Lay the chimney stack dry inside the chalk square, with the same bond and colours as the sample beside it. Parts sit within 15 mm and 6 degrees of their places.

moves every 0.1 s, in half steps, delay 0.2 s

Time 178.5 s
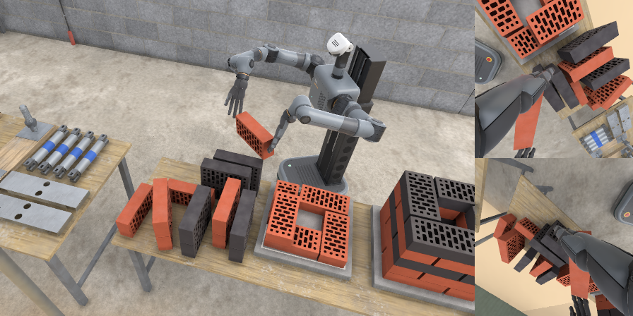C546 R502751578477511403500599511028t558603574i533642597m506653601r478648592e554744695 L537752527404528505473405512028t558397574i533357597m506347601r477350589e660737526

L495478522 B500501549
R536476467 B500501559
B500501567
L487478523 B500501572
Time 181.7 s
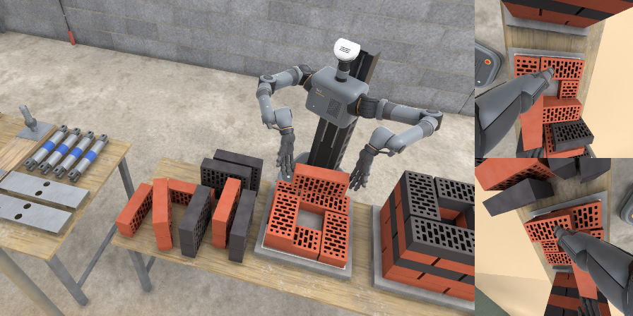C546 R571774497536510407493599508028t558603574i533642597m506653601r478646595e547754626 L631777483418529451470405494028t558397574i533357597m506347601r477349587e736741553

R542550497 L471546509r504533530
R543534499 L474528510r504533530
R543518501 L476514510505486523500r504533530
R541504499496506472500 L478500511r504533530
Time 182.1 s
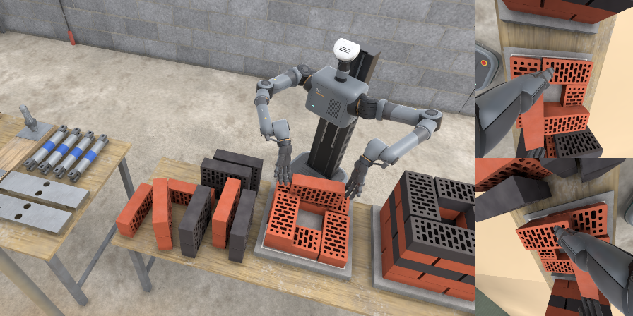C546 R571789497535510407492599507028t558603574i533642597m506653601r478645597e546761627 L631792483417529452470405493028t558397574i533357597m506347601r477348587e735741552

R539498500 L478494513r504533530
R538496498496506474500 L482492512
R536498498 L482492510505488521500
R536500498 L481494508505490521500r504532529
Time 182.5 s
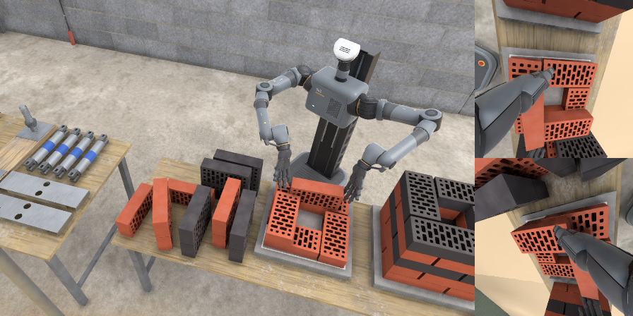C546 R572792498535509407493599507028t558603574i533642597m506653601r478642599e546763627 L633795485418528451471404493028t558397574i533357597m506347601r477349588e736742553

R538500498r503475518 L481496508r504532528
R541498501495506477500r503476517 L482496510
R543498507r502479515 L481494517502490520500r504531527
R545494517r502481512 L481494523
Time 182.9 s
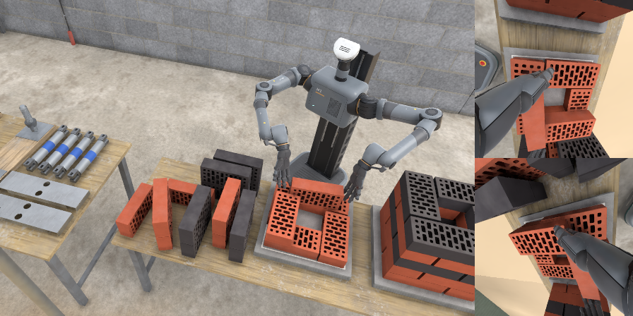C546 R571793499535510407493599508028t558603574i533642597m506653601r479638603e545763629 L634797486417528451471404493028t558397574i533357597m506347601r478351591e737742554

R546492524r502484510 L480494531r504530524e510510510
R550490532r501486509 L482494537r504530524
R553490535r501490507 L482494541r504529523
R555492537r501492506 L482496541r504529522
